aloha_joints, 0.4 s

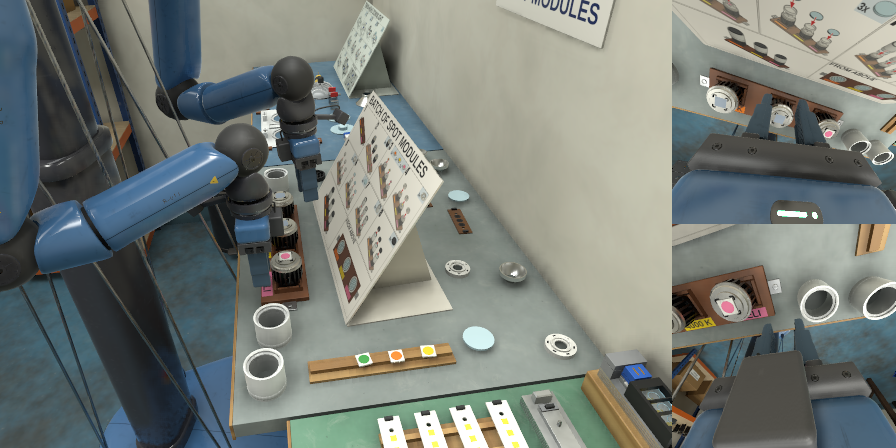R joints -39 -25 129 0 -104 25, 232 -92 96, 0 0 -100, 24 -97 0, 30. L joints -26 -22 133 -2 -109 -130, 278 125 132, 5 1 -100, 40 -91 1, 34. Torso joints 761. Base. Camera 445 -697 605, -11 82 -56, 99 11 -4
[-0.457, -0.383, 2.323, -0.028, -1.898, -2.277, 0.36, -0.681, -0.443, 2.251, 0.003, -1.807, 0.439, 0.32, 0.761, 0.000, 0.000, 0.000]

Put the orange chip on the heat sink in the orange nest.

[-0.594, -0.118, 2.148, -0.052, -1.955, -2.265, 0.36, -0.607, -0.507, 2.258, 0.000, -1.752, 0.364, 0.32, 0.761, 0.000, 0.000, 0.000]
